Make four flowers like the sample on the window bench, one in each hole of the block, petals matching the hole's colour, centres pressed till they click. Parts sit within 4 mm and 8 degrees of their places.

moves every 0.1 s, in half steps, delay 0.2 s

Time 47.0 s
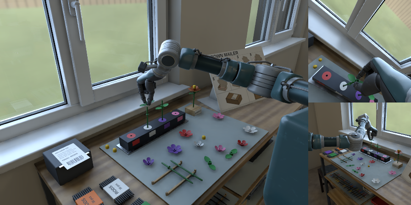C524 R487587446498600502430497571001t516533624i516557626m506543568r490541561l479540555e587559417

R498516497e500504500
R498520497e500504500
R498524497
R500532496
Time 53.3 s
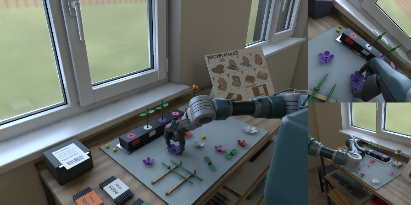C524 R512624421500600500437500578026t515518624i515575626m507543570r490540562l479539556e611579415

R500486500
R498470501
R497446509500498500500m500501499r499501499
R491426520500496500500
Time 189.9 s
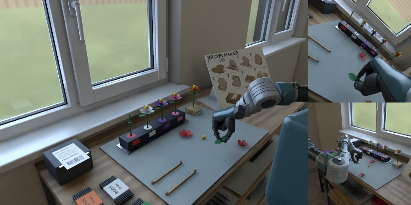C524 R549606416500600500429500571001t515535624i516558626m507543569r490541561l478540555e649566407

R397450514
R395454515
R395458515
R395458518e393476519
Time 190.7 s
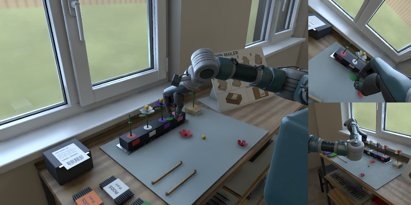C524 R506588424501600500430501572001t515535624i516558626m507543569r490541561l478540555e603561419

R392478517
R395486515
R409496513t501506499m500500499r500500499l501500499
R428504510e435486477
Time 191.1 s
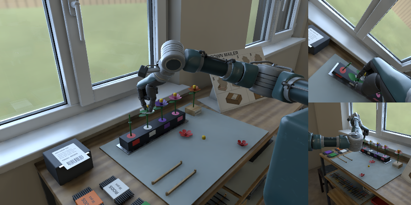C524 R483584428501600500430501572001t515535624i516558626m507543569r490541561l478540555e581556416

R453512509
R473514503r500501499
R489512502
hold
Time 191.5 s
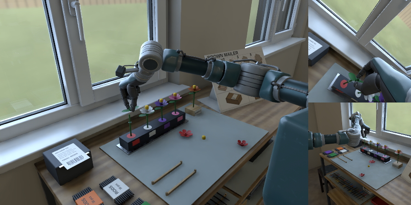C524 R472585431501600501430500572001t515535625i516559626m507544568r490541560l479540554e571555412

hold
hold
hold
R498504497501496497500
R496510498502490496500
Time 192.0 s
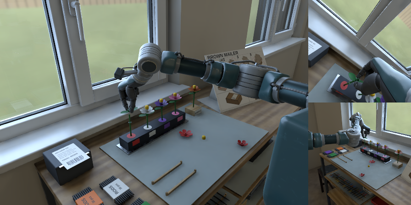C524 R472586431500600501430499572001t515535625i516559626m507544568r490542560l479540554e571555412

R496514498
R498514497501496497500
R499514498
R498518497
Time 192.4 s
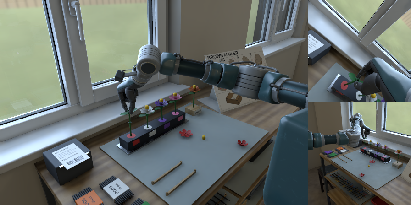C524 R471588431502600502427500568001t515535625i516559626m507544568r490542560l479540554e571556412

R499526498
R499530498
R499530498
R501524497
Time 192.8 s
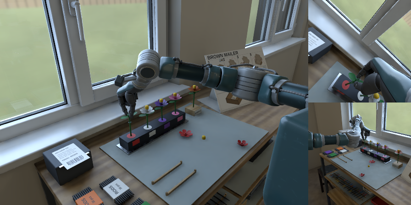C524 R471593431503600502427501568001t515535625i516559626m507544568r490542560l479540554e571559412

hold
R500504496
hold
hold
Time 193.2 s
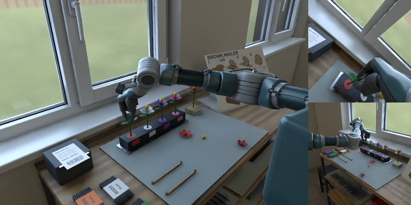C524 R471597431503600502427501568001t515535625i516559626m507544568r490542560l479540554e571561412

hold
Rt500504499i500496499
Rt500501500i500499500
Rt500499500i500501500
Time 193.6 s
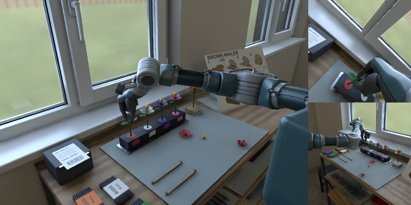C524 R471597431503600502427501568001t515535625i516559626m507544568r490542560l479540554e571561411

Rt500499500i500501500
Rt500498500i500502500
Rt500497500i500502500
Rt500495500i499505500m500500501r500500501l500500501
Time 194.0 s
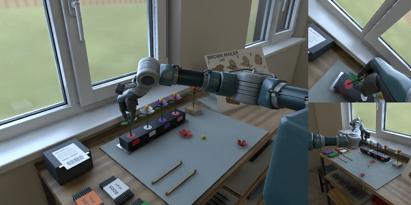C524 R471597431503600502427501568004t515533625i516560626m507544568r490542560l479540554e571561411

Rm500500502r500500502l500500502
Rm500499503r500500503l500500503
Rm500499503
Rm499499503r500500502
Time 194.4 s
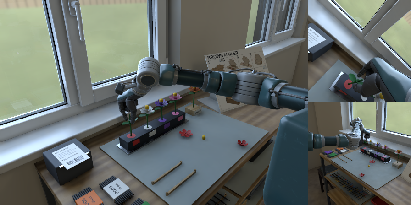C524 R471597431503600502427501568010t515529625i515565626m507543570r490542562l479540556e571561411

Rm499500502r500500502l500500502
R499496498m500501502
R499486498r500499501
R501470497i500501499r500499501l500499501
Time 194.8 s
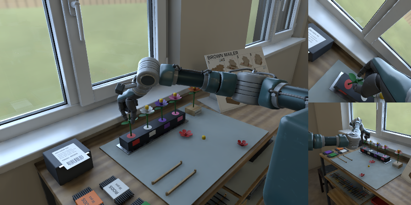C524 R471597431503600502427501568011t515528625i515565626m506543573r490542565l478540559e571561411

R506442498t500494499i500506499
R516424499t500488500i500512500r500499501
R547432503501502502500t500484499i500516500e539468520
R578458507498504501500t500488500i500511500e571488528
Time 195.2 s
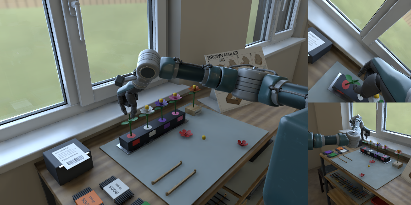C524 R472586431503600502427501568019t515523624i515571625m507543574r490540566l478539560e571556412

R600488512498504501500e589506531
R603512512498504501500e600520526
R603532512500506500500
R599536513
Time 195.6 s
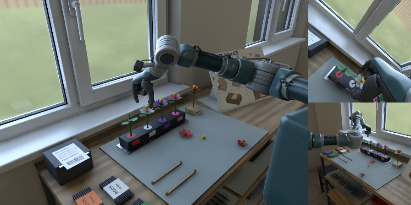C524 R491583433501600501429500570036t515511624i515582625m507543574r490540566l478539560e589556418

R594542513500504500500
R591548513500504500500
R590554514499506498500
R585558514499506498500
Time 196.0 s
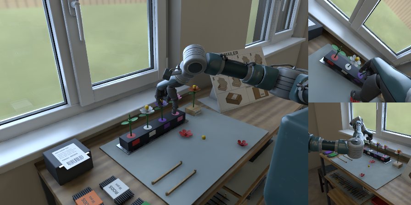C524 R511591436500600501431499572036t515511624i515582625m507543574r490540566l478539560e609562419

R577564517500504500500e586526483
R567568519500504500500e574522481
R546566520e551520484
R519560519500502500500
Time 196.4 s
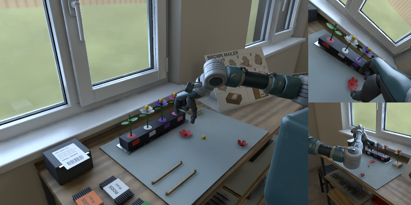C524 R527604440501600501434500575036t515511624i515582625m507543574r490540566l478539560e626568416

R494550520
R482538524
R480526517
R484516512500500500500
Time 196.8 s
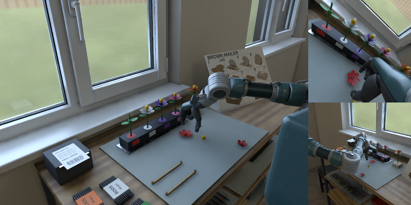C524 R529615445501600500434500575036t515511624i515582625m507543574r490540566l478539560e627572414

R492508505
hold
hold
hold
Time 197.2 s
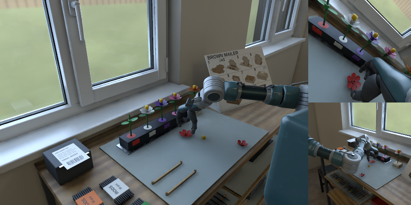C524 R527618447501600500434500575036t515511624i515582625m507543574r490540566l478539560e625573415

R499512498
R499524498
R498530497
R499524498
R499512498
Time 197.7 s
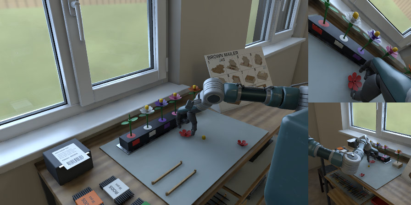C524 R526621447501600500434500575036t515511624i515582625m507543574r490540566l478539560e625575414

hold
hold
Rt500507500i500495500
hold
Rt500506500i500495500
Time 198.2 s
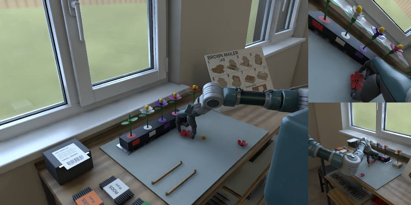C524 R526624447501600500434500575036t515511624i515582625m507543574r490540566l478539560e625576414

Rt500504500i500495500
Rt500503500i500495500
Rt500501500i500499500
Rt501505499i501495499m500500499r500500498l501500498
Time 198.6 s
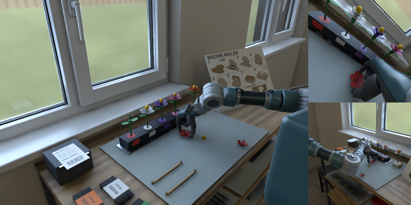C524 R526624447501600500434500575027t515518625i515576625m507543574r490540566l478539560e625576414

Rm500500497r500500497
Rt500507499i500494499l501500497
Rm500500497r500500497
Rm500500497r500500497l500500498
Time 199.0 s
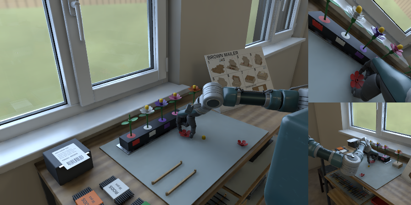C524 R526624447501600500434500575026t515518624i515575625m507543572r490540564l479539558e625576414

Ri501495500m500500497l500501498
hold
R503494493m500501498r499501498l500501498
R509484487
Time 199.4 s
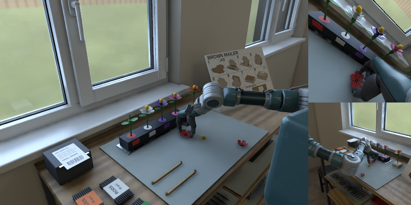C524 R526624447501600500434500575025t515519624i515575625m507544568r491540561l479540555e625576414

R515464479
R520440468
R508422464e510466508
R479414468500498500500e479462516
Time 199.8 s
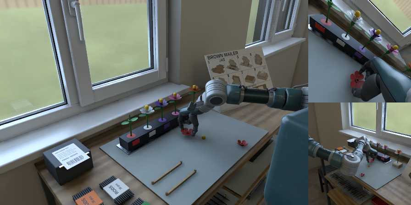C524 R529617443500600500434500575026t515519624i515575626m507545567r490541559l478540554e628573414

R448414474
R428422477
R419430478499498498500
R416438480
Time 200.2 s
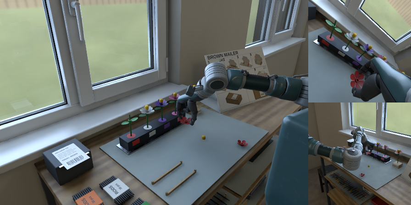C524 R521600438500600500434500575026t515519624i515575626m507545567r490541559l478540554e620566417

R410442482500496500500
R405448482
R404454483e404466495
R401460483500498500500e407466488
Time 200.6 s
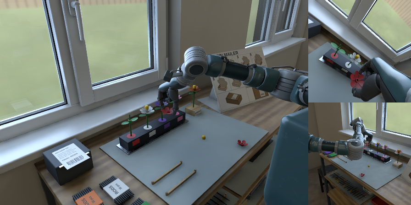C524 R502588435501600500432501573026t515519624i515575626m507545567r490541559l478540554e600561419

R401468483e403468482
R401480483501498502500
R413496487503498501500
R432512491
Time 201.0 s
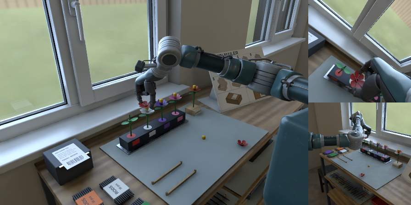C524 R482581432501600500431501573026t515519624i515575626m507545567r490541559l478540554e580554416

R456522495
R478524495
R491518497
hold
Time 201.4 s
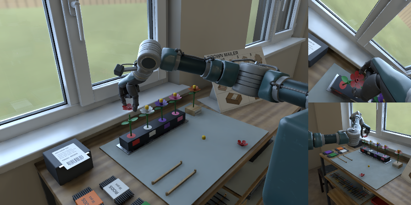C524 R472585431501600501431500572026t515519624i515575626m507545567r490541559l478540554e570555412

Rt501505499i500494499r500501499
hold
hold
R502506496500498500500
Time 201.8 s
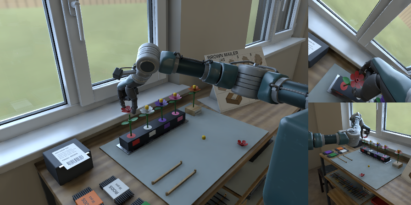C524 R471586431501600501431500572026t515519624i515575625m507545567r490541559l478540554e570555412

R502512496
R502514496501498497500
R500514496
R500518496500500500500
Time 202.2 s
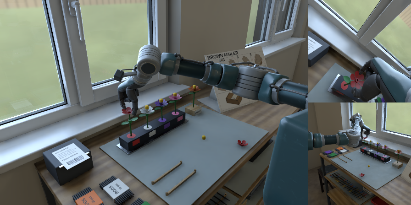C524 R472588431501600501430500571026t515518624i515575625m507545567r490541559l478540553e571556412

R500524496
R501524497
R500520496t500504500i501496500
R500512496t500501500i500499500
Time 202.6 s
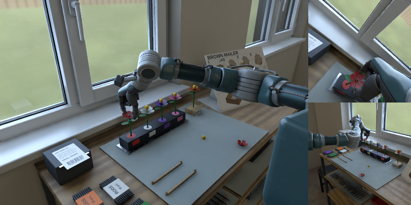C524 R472593430501600501430500571026t515518624i515575625m507545567r490541559l478540553e571559412

Rt500499500i500501500
Rt500499500i500501500
R499498498t500498500i500502500
Rt500497500i500502500
Rt500494500i500506500m500500501r500500501l500500501
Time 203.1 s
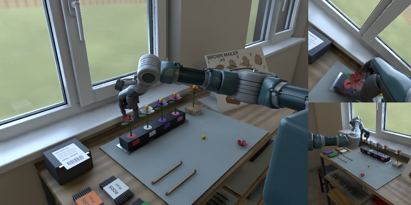C524 R472594430501600501430500571028t515517624i515576625m507545567r490541559l478540553e571560412

Rt500496500m500499504r500498503l500499502
Rt500497500m500499505r500498503l501498503
Rm500499505r500498503l501498503
Rm500500504r500500502
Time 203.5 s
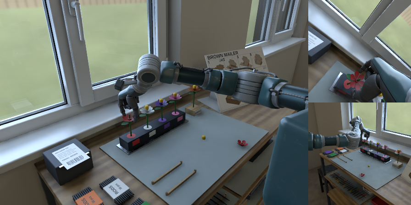C524 R472594430501600501430500571035t515512624i515582625m507544569r490540561l478540555e571560412

Rr500500502l500500502
Rr500500502
Rr500500502
Rl501501501
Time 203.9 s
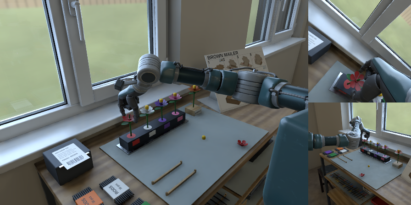C524 R472594430501600501430500571036t515511624i515582625m507544574r490539565l478538558e571560412

R501496497r500501501
R501482497r500501501
R501466497l500500501
R501460497
R501466497e496476500
R499480498
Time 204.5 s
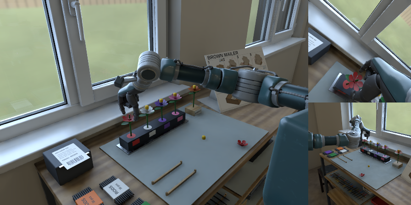C524 R472590430501600501430500571037t515511624i515582625m507544574r490540566l479539559e571557412

hold
hold
hold
Rt500499500i501501500m499500501
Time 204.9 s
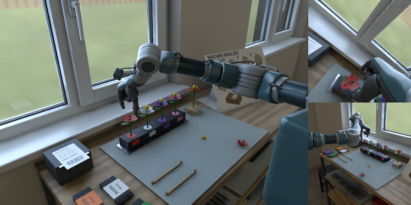C524 R472586431501600501430500571037t515511624i515582625m507544574r490540566l479539560e570555412

Rt500494501i502507501m499501512
Rt500486501i505513501m498514535
Rt500481499i506519499m499537546
Rt500483498i506513499m501557537
Ri505510498m502543518
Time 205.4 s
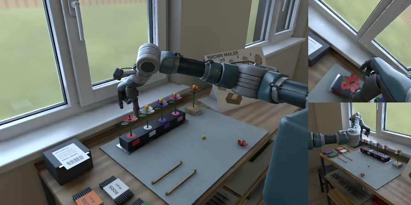C524 R472586430501600501430500571063t515498625i519596626m505556609r490540566l479539560e570555412

Rm502527502
Ri501502499m500512499
Rm500507499
hold
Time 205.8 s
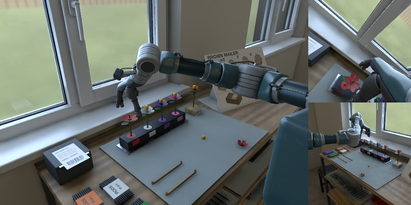C524 R472586430501600501430500571096t515488623i524605624m506603626r490540566l479539560e570555412

hold
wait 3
R509488496t500506501i500494501m500498499
R524478497500498500500t500512501i500488501m500493499
R556474498500496500500t500515501i500485501m500488500
